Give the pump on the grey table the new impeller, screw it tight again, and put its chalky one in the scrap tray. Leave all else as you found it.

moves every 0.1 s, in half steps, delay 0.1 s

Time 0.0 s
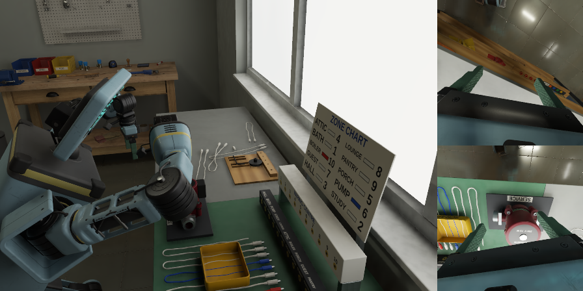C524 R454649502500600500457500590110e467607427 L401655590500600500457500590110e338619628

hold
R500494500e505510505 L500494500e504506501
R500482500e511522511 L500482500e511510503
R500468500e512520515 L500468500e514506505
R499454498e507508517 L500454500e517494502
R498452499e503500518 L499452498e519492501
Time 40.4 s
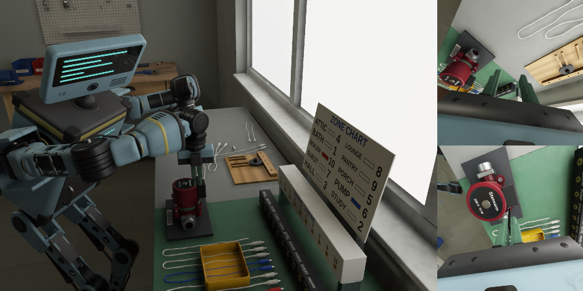C524 R475645503500600500600500499004e415597456 L472637573524594476570500571040e456612658

R495500503498610501500
R495500503498612501500
R497500505499612498500
R497500505499614498500
R497500505500616500500e499486504
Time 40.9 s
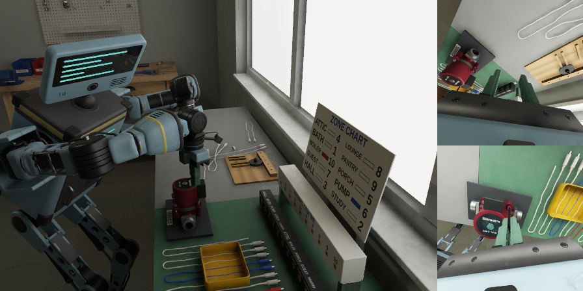C524 R474645504500600500549500413004e414595455 L472637573524594476570500571040e456612658

R500500506500616500500
R502500506500618500500
R502500506500618500500e501482510
R503500505500616500500
R503500503500616500500
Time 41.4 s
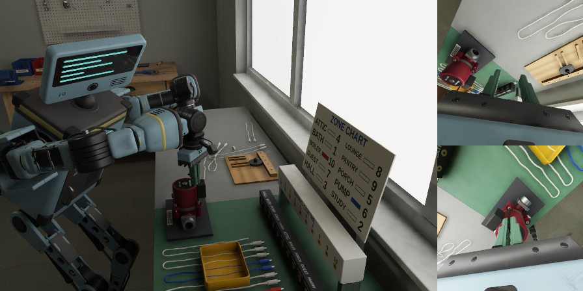C524 R474645506500600500443500418004e413591457 L472637573524594476570500571040e456612658

R503500503500618500500
R507498502500618500500
R504500501500594500500
R502504501500548500500
R500506500
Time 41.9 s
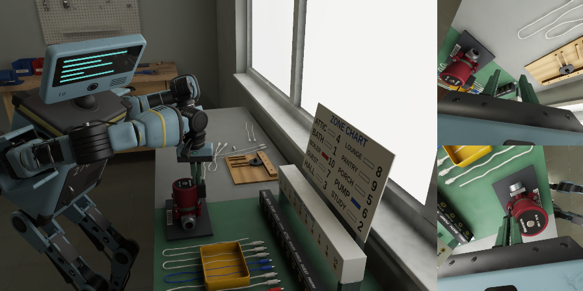C524 R475645506500600500400500507004e413588459 L472637573524594476570500571040e456612658

R500510500
R499510498
R500506500
hold
hold
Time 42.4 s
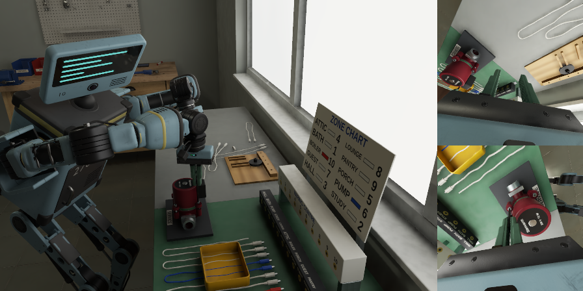C524 R475647506500600500401500513004e414588459 L472637573524594476570500571040e456612658

R498500499500450500500e499500498
R496500499500402500500
R495500497500386500500
R497502495500384500500
R497502495500384500500
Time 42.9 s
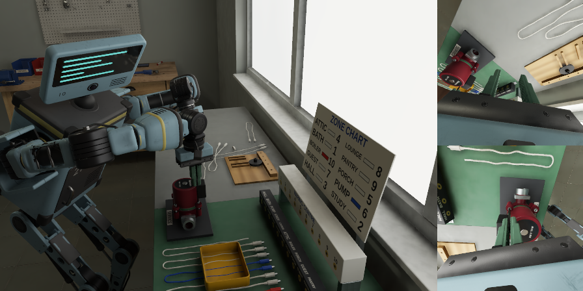C524 R474647506500600500415500447004e414590458 L472637573524594476570500571040e456612658

R498502492500382500500
R500502492500382500500
R500502492500384500500e501508496
R502502493499386498500
R502502493499388498500
